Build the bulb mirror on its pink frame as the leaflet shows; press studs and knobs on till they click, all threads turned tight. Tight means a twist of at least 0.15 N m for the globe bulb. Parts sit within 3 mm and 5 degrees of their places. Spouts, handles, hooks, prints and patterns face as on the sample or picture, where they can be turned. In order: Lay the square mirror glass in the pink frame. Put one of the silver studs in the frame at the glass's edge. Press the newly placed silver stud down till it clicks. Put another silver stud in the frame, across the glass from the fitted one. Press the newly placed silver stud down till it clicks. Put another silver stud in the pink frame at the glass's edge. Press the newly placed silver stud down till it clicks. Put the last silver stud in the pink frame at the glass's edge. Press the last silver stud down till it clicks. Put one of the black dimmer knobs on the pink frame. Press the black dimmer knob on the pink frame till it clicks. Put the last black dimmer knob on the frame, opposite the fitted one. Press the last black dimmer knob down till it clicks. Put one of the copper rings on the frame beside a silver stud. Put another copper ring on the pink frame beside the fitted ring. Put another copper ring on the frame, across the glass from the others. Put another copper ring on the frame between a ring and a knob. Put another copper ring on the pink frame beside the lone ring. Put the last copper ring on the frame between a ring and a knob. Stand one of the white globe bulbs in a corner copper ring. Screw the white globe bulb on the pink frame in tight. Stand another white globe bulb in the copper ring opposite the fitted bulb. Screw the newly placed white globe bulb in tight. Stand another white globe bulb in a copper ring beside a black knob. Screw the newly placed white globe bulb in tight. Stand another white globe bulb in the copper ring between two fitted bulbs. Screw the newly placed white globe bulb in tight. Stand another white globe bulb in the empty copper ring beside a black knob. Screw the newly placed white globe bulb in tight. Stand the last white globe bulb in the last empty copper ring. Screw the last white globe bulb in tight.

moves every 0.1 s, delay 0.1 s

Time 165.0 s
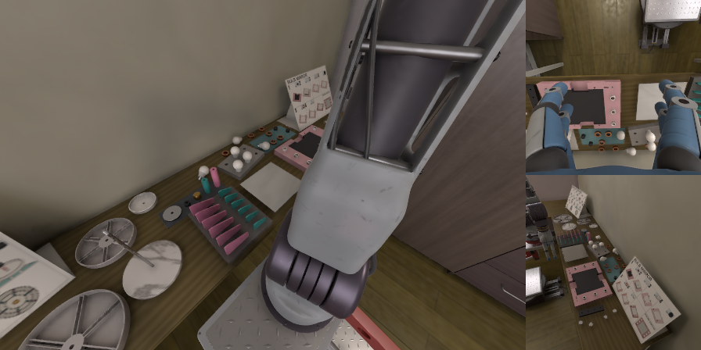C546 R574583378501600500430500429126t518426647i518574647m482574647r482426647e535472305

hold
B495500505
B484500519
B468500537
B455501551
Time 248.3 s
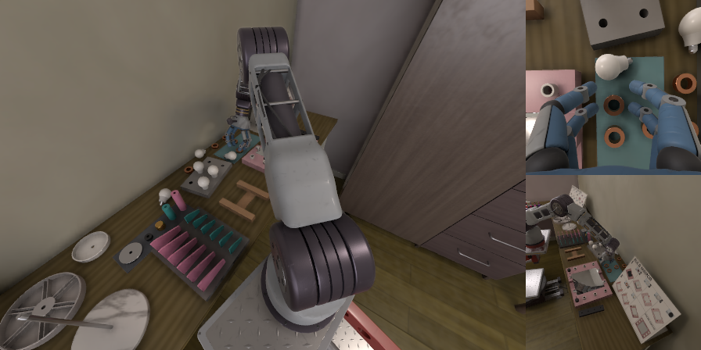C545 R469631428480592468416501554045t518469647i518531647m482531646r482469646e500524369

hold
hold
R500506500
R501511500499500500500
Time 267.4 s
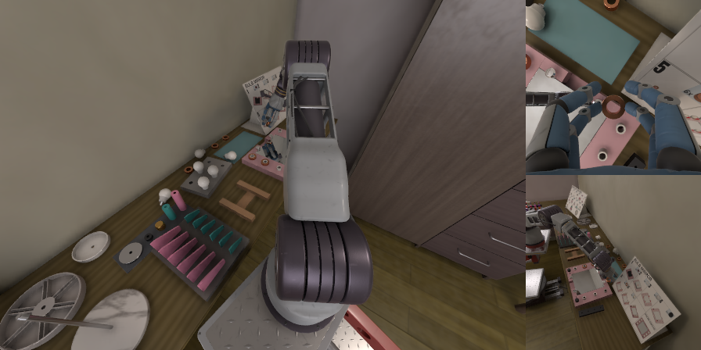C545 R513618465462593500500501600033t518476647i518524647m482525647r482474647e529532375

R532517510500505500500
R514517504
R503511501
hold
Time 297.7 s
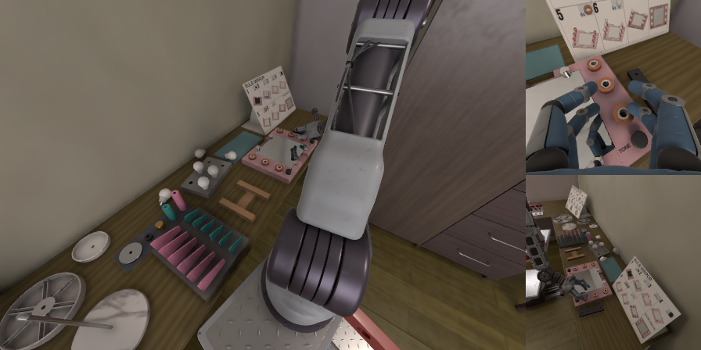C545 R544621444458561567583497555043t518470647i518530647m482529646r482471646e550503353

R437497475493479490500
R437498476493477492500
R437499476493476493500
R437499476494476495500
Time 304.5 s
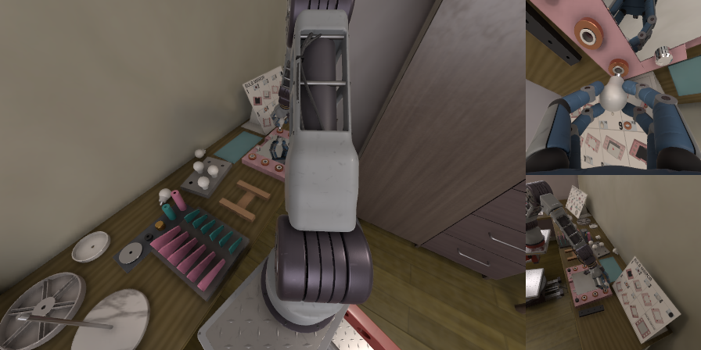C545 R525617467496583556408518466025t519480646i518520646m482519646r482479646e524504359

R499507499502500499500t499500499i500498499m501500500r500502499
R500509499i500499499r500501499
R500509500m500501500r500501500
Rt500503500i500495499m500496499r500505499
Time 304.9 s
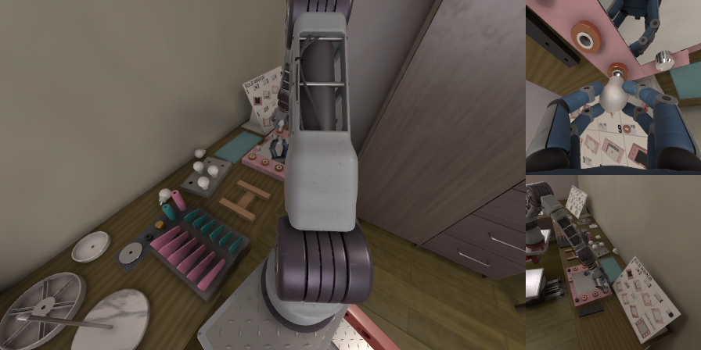C545 R525620467497582558408520467025t518479646i518520646m482520646r482478646e524505360

Rt500507498i500489497m500490497r500511497
R500501500t500512496i500483494m500483494r500518493
hold
Rt500508497i500487496m500488496r500514495
R500501500t500505498i500492497m500492497r500509497
Rt500502499i500497499m500497499r500503499
Rt500499500i500501500m500501500r500499500
hold
Rt500499500i500501500m500501500
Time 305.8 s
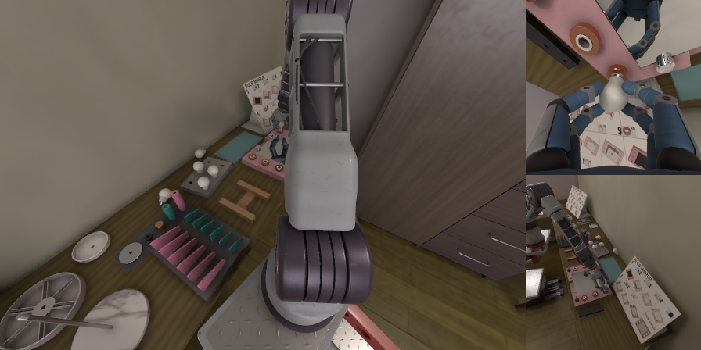C545 R525620467497582558408520467026t519478646i518521646m482520646r482478646e524505360

Rm500501500r500499500
Rt500497500i500503500m500503500r500497500
Rt500496500i500504500m500505500r500496500
Rt500496500i500504500r500496500
Rt500499500i500502500m500502500r500498500
Rt500499500i500502500m500502500
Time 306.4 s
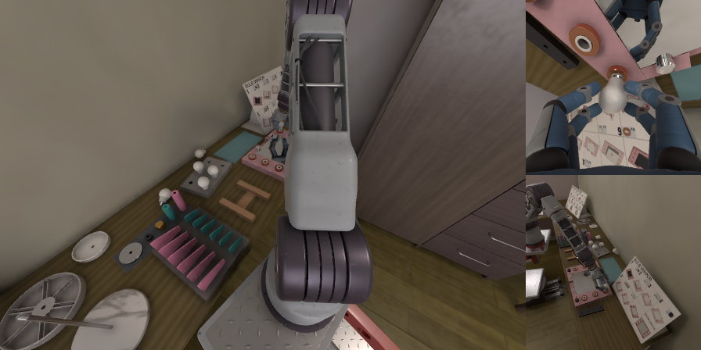C545 R525621467497582558408520467034t519475646i518525646m482524646r482474646e524505360

Rt500499501i500502501m500502501r500500501
R500500500500499499500
R499500501496495496500t500499501m500502501r500499501
R499499502491489493500i500501500
R500499503485481489500
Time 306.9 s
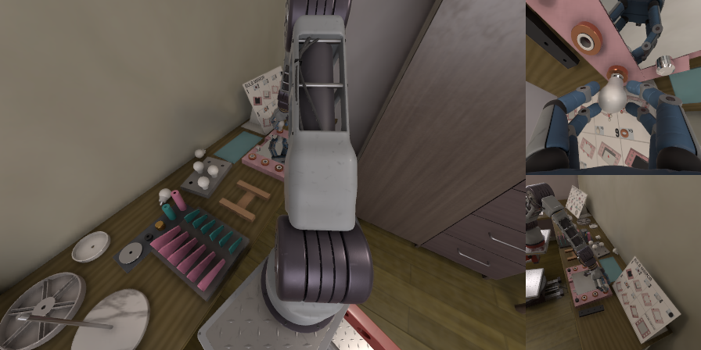C545 R524621467497585552412522458037t519473647i518527647m482527647r482473647e524507361

R501498503480474486500
R500499504478470486500
R500499504477469489500
R500501503479471492500
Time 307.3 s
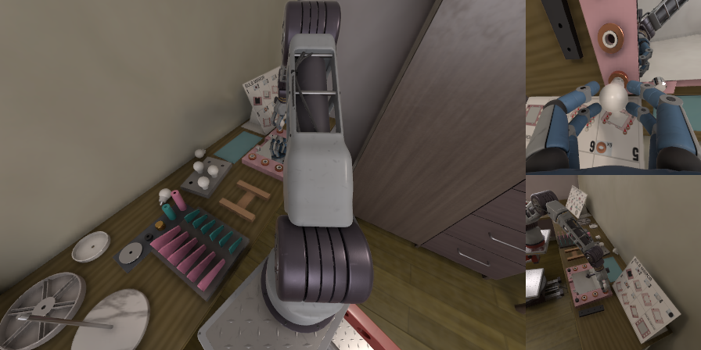C545 R525621468499598517448515416038t519473647i518527647m482527647r482473647e523518369

R500500502482475495500
R499500502487482498500
R499500501492489499500
R500500500496495500500
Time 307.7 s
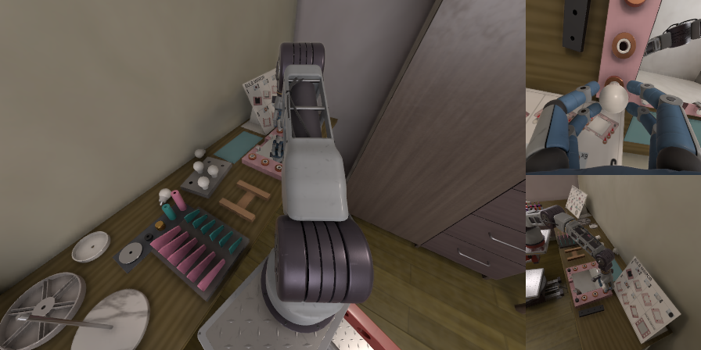C545 R525621468501600501469501405038t519473647i518527647m482527647r482473647e523533376

R500500500
R500500500500500500500
hold
hold
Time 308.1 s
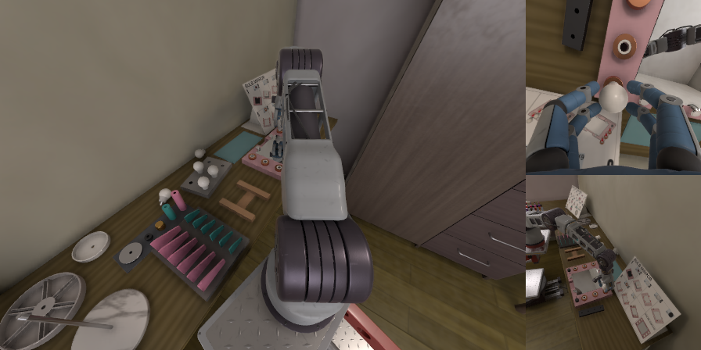C545 R525621468501600500470500405038t519473647i518527647m482527647r482473647e523534376

hold
R500501500t500504500i500497500m500496500r500504500
Rt500505500i500495500m500495500r500505500
R500501500500501500500t500505500m500495500r500505500
R500500500500506500500t500503499i500496499m500496499r500504499
R500500500500525500500t500510496i500486495m500485495r500515495
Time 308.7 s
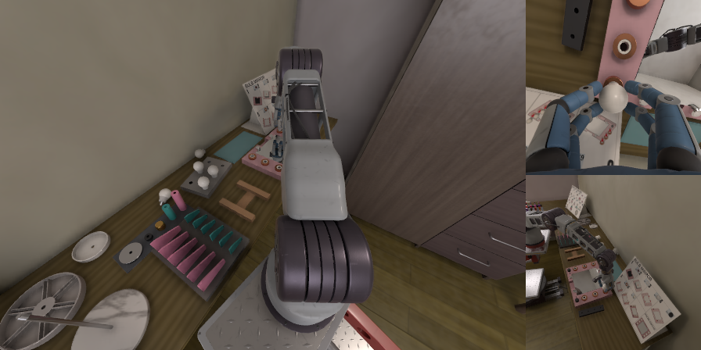C545 R525621468501600500469500405029t519478647i518523647m482522647r482477647e523534376

R500500500500544500500t500508498i500490497m500489497r500511497
R499500500500553500500t500506498i500493498m500492498r500507498
R499499500500555500500t500507498i500492498m500492498r500508498
R500500500500555500500
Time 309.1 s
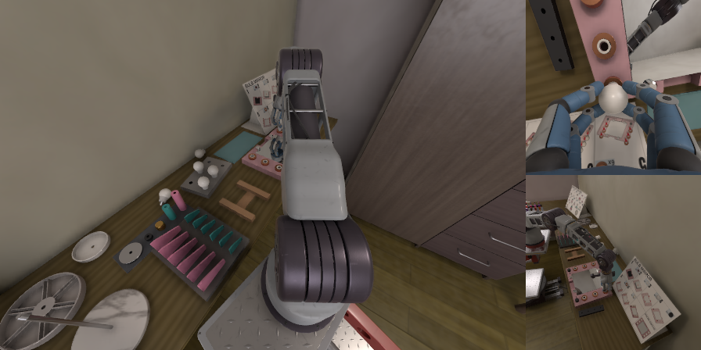C545 R525621468501600500418501443025t519479646i518520646m482519646r482480646e523534376

R500500500500555500500
R500500500500555500500
R499500500500555500500t499506499i500494499m500493498r500507498
R499500500500555500500t499505499i500495499m500494498r500506498
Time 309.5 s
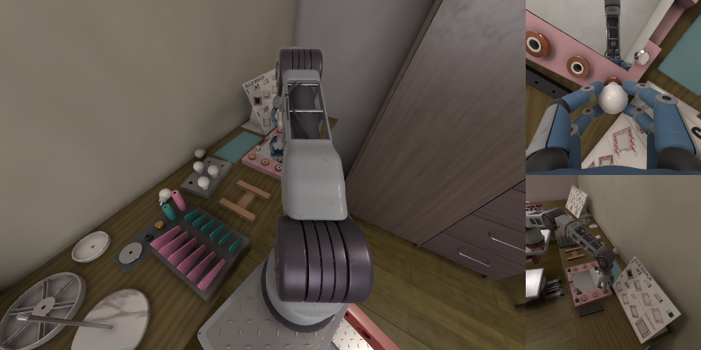C545 R525621468501600500405501532024t519479646i518520646m482519646r482480646e523534376

R499500500500555500500i500496499m500495499
R499500500500555500500t500504499i500498499m500497499r500504499
R499500500500555500500t500503499i500499500m500498500r500503499
R499500500500555500500t500502499i500500499m500499499r500502499
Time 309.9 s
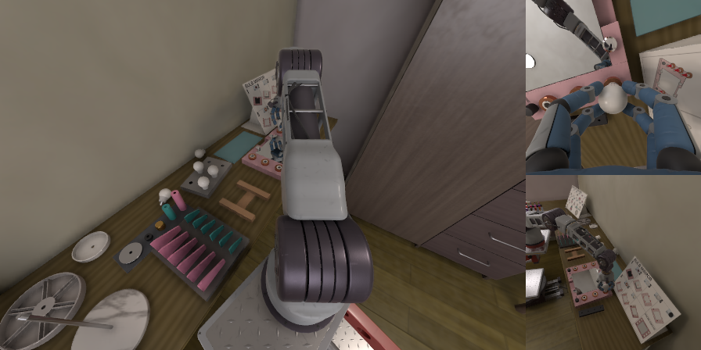C545 R525621468501600500451501587025t519479647i518520646m482520646r482480646e523534376

R499500500500555500500i500501500m500500499r500501499
R499500500500555500500t500501499
R499500500501555500500t500504499i500497500m500496499r500504499
R499500501501555500500t500507498i500491498m500490498r500509498
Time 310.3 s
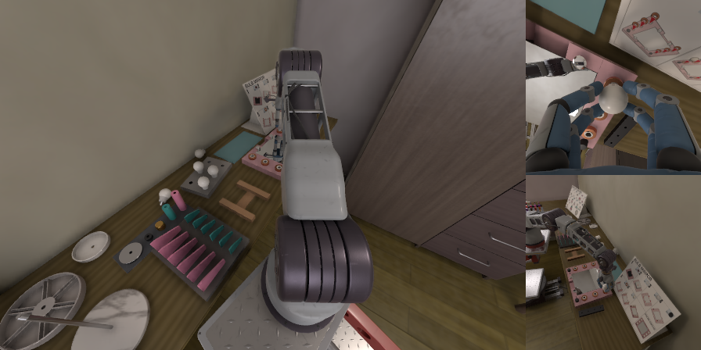C545 R525621468501600499531500595027t519479646i518522646m482521646r482480646e523534376

R499499501500555500500t500511496i500485495m500484495r500515495
R499500501500555500500
R499500501501555500500t500507498i500490497m500489497r500511497
R499499501501555500500t500505499i500493498m500492498r500507498
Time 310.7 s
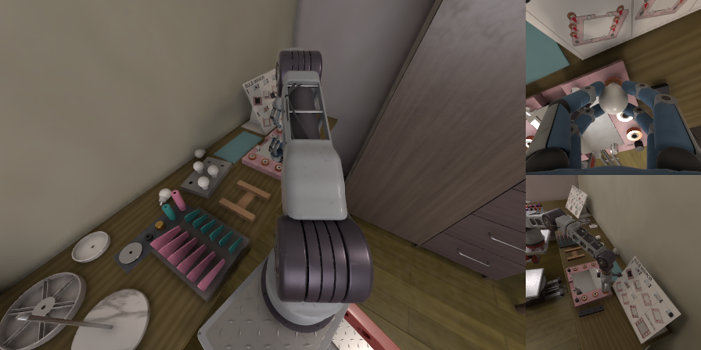C545 R525622468501600499591499542022t519481646i518520646m482520646r482481646e523535376

R499499501500555500500t500503499i500495498m500493498r500506498
R499499501500555500500t500502499i500496499m500495498r500504499
R499500501500555500500t499501499i500498499m500496498r500502499
R500500500501555500500t499501500i500498500m500497499r500501500
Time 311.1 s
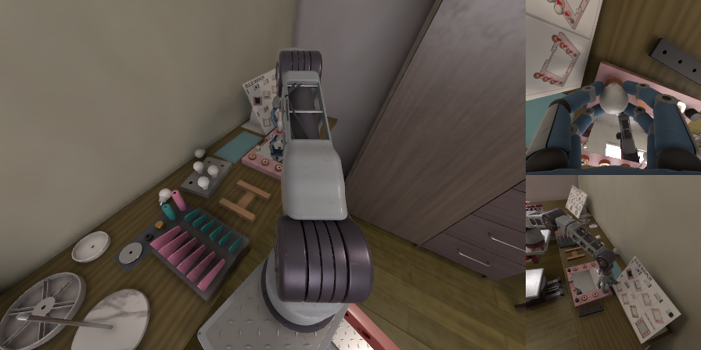C545 R525621468501600499592499462024t519481646i518521646m482521646r482481646e523535376

R500499500501555500500i500497499m500496499r500502499
R500499500500555500500t500504499i500492498m500491498r500506498
R499500500500551500500t500506498m500490497r500507497
R499500500500532500500t500505498i500494498m500492498r500506498
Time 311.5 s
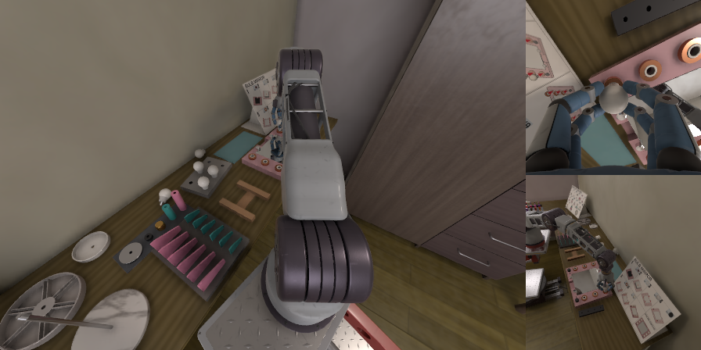C545 R525622468501600500527500404024t519480646i518520646m482520646r482481646e523534376

Rt500503499i500496499m500494499r500504499
Rt500502499m500496499r500503499
R500499500500500500500i500497499
hold
Ri500498499m500497499r500502499
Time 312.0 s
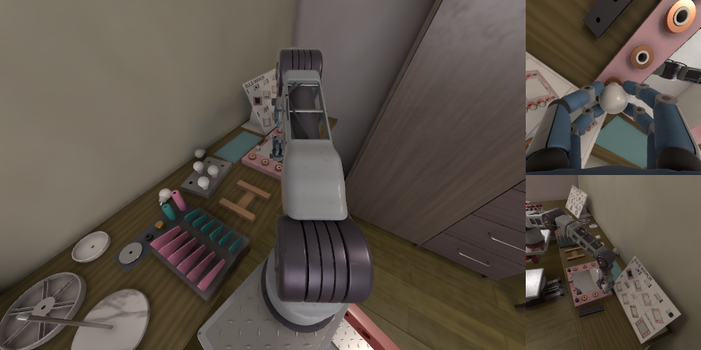C545 R525622468501600500517500401025t519480646i518521646m482520646r482480646e523534376

Rt500501500i500499500m500499500r500501500
R499500500500499500500t500499500i500501500m500501500r500499500
R499500500500498500500
R499500500500494500500t500499500i500501500m500501500r500499500
R500500500500475500500t500499500i500501500m500501500r500499500
R500500500500455500500t500497500i500503500m500504500r500497500
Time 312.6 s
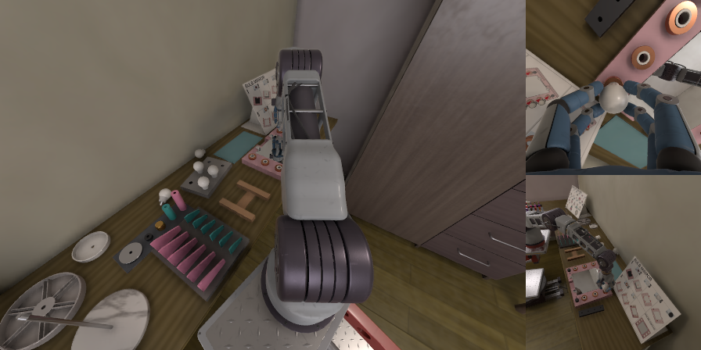C545 R525622468501600500526500403028t519478646i518523646m482522646r482479646e523534376

R500500500500446500500t500495500i500504500m500505500r500496500
R500500500500445500500t500496500m500503500
R500500500500444500500t500498500i500501500m500502500
R500500500500444500500m500501500r500498500
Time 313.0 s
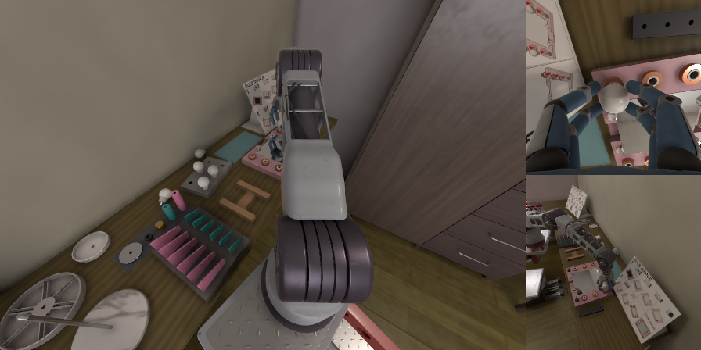C545 R525622468501600500587499451037t519474646i518527646m482526646r482475646e523534376

R500500500500444500500t499499500i500501500
R501500500500444500500m500501500
R501500500500444500500i500501500r500499500
R500500500500444500500
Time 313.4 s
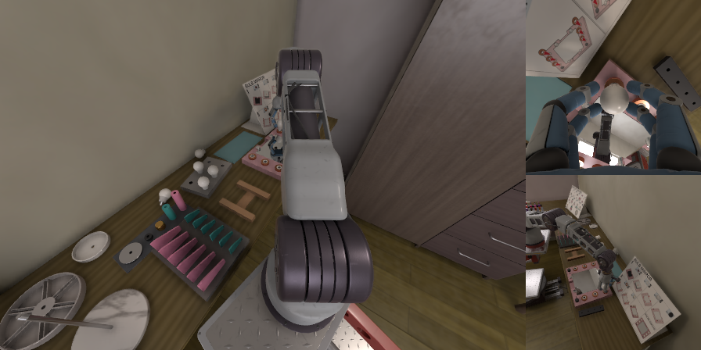C545 R525622468501600500594499533038t518473646i518527647m482527647r482474646e523534376

R500500500500444500500
R500500500500445500500
R500500500499445500500
R500500500499444500500
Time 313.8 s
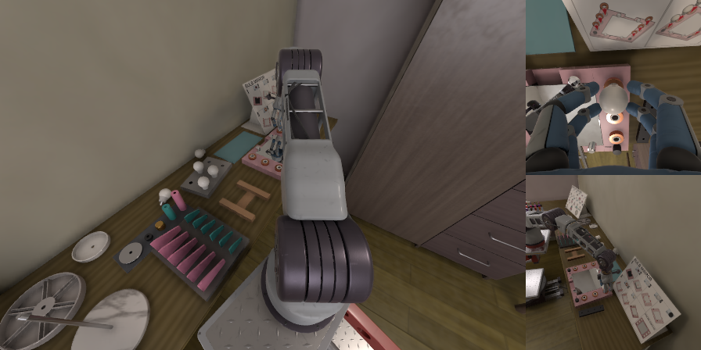C545 R525621468501600500529500596038t518473646i518527647m482527647r482473646e523534376

R500500500500444501500
R500500500500444501500
R500500500500444500500
R500500500500444500500
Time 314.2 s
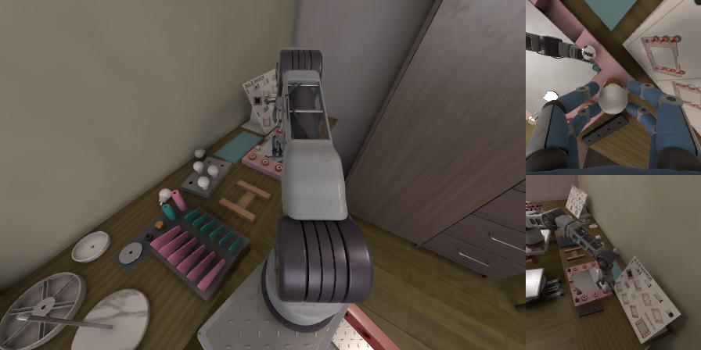C545 R525622468501600500448501585038t518473646i518527647m482527647r482473646e523535376

R500499500500444500500
R500500500500444500500
R500500500500444500500
R500500500500444500500
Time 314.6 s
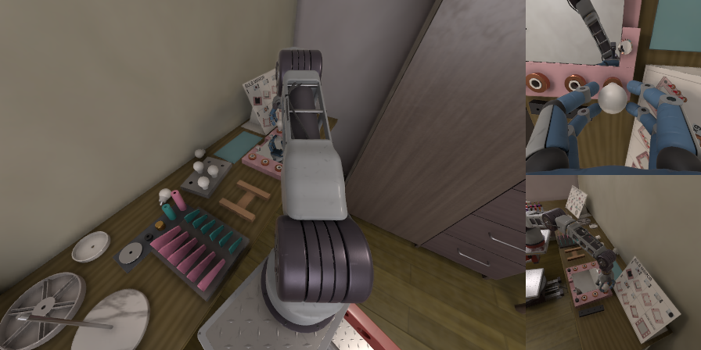C545 R525621468501600500404501528038t518473646i518527647m482527647r482473646e523534376

R500500500500444500500
R500500500500444500500
R500500500500444500500
R500500500500444500500
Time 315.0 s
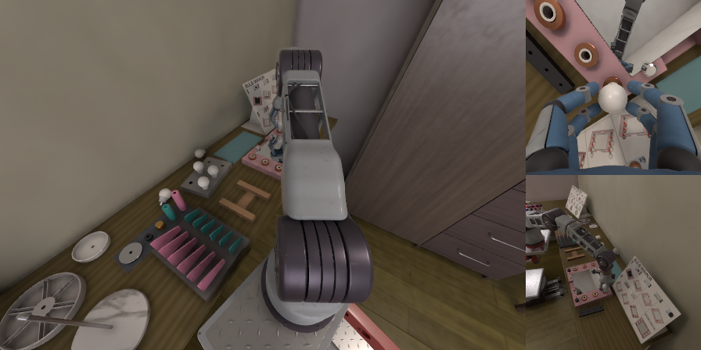C545 R525621468501600500415501447038t518473646i518527647m482527647r482473646e523534376

R500500500500444500500
R500500500500448500500
R500500500500468500500
R500500500500489500500
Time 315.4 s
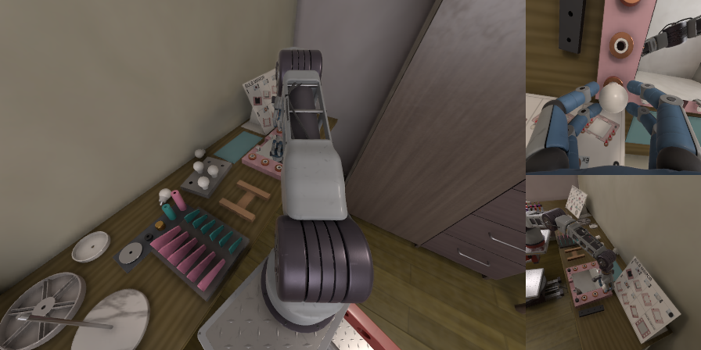C545 R525621468501600500477500403038t518473646i518527647m482527647r482473646e523534376

hold
hold
Rt500503500i500497500m500497500r500502500
Rt500504500i500495500m500495500r500504500
R500500500500501500500
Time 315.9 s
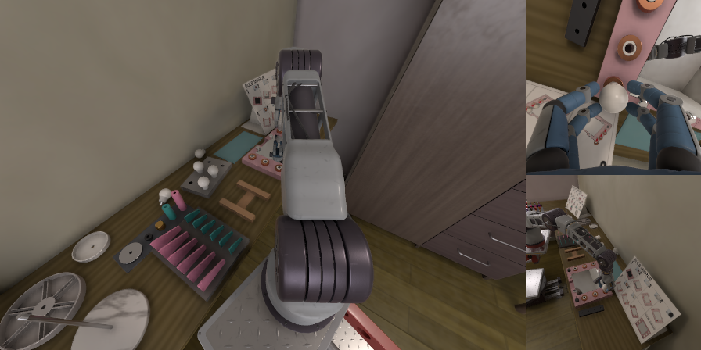C545 R525621468501600500480500402033t518476646i518524647m482524647r482476646e523534376

R500500500500506500500t500504500i500496500m500496500r500504500
R500500500500525500500i500495499m500495499r500504500
R500500500500545500500t500511496i500483494m500484494r500515495
R500500500500554500500t500514495i500479492m500479492r500520493
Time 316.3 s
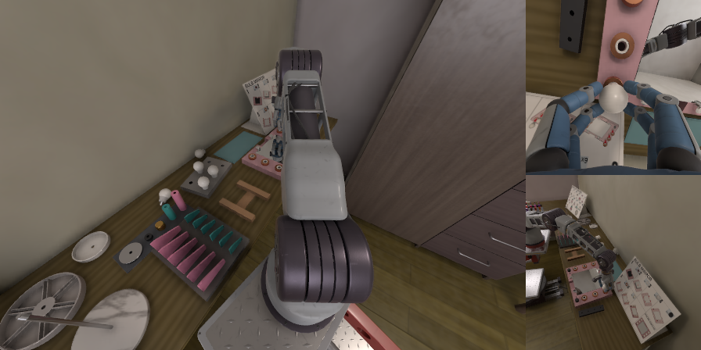C545 R525622468501600500447500415026t518479646i518521646m482520646r482480646e523534376

R500500500500556500500r500518493
R500499500500556500500i500482493m500482493
R500499500500556500500m500483494
R500499500500556500500m500484494
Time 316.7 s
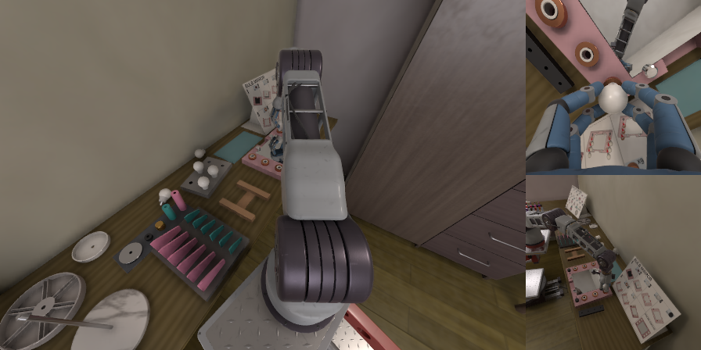C545 R525622468501600500401501483024t518479646i518519646m482518645r482481645e523534376

R500499500500556500500t500511496i500485494m500486494r500515494
R500499500500556500500t500510496i500486495m500487495r500513495
R500499500500556500500t500509497i500487496m500488496r500512496
R500499499500556500500i500488496
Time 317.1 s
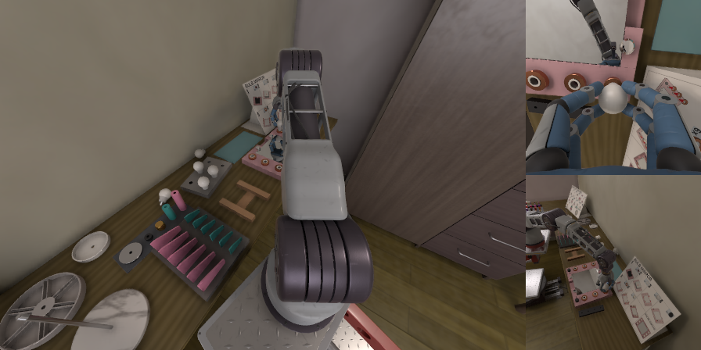C545 R525622468501600500422501562024t519479646i518519646m482518645r482481645e523535376

R499499499500556500500
R499500500500556500500m500488496
R499500500500556500500t500508497i500488496r500511496
R499499500500556500500
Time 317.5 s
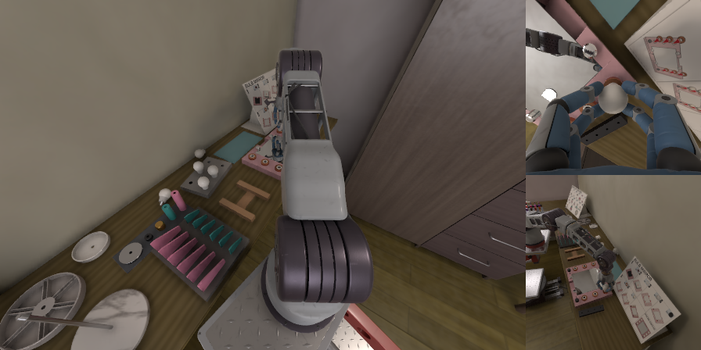C545 R525622468501600500505500600024t519479646i518520646m482519646r482481645e523535376

R499499500500556500500
R499500500500556500500
R499499500500556500500
R499499500500556500500
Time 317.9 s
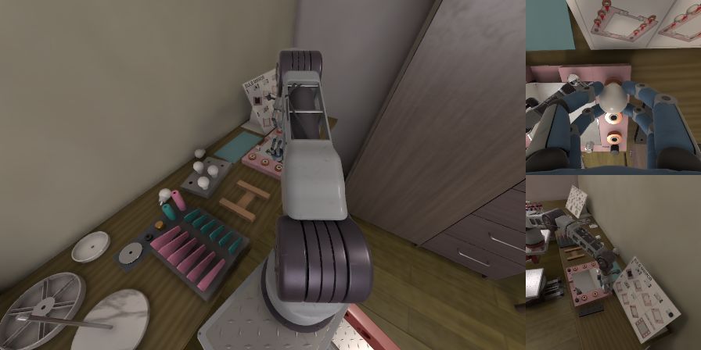C545 R525622468501600499571500571024t519479646i518520646m482519646r482481645e523535376

R499499500501556500500
R499499501501556500500
R499500501500556500500
R499499501500556500500
